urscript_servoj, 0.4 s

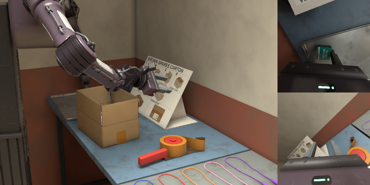R joints 35 60 -85 116 30 -25 -85, 520 -115 1098, 86 39 -33, 11 -77 -63, 50. L joints 47 72 -123 50 -15 26 87, 235 671 841, 0 0 -100, -11 -99 0, 45. Torso joints 940. Base. Camera 162 -1506 1511, 17 94 -30, 98 -18 -1
servoj([0.6081, 1.0447, -1.4922, 2.0188, 0.5235, -0.4356, -1.4891]) # right
rq_move(139) # right
servoj([0.8133, 1.2491, -2.1547, 0.8771, -0.2703, 0.4545, 1.5203]) # left
rq_move(150) # left
set_torso([0.940])
set_base([0.000, 0.000, 0.0000])

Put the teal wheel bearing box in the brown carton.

servoj([0.6072, 1.0470, -1.4926, 2.0203, 0.5251, -0.4339, -1.4892]) # right
servoj([1.0479, 1.4546, -2.1501, 1.1329, -0.4979, 0.3313, 1.3079]) # left
rq_move(173) # left
set_base([0.000, 0.000, -0.0003])
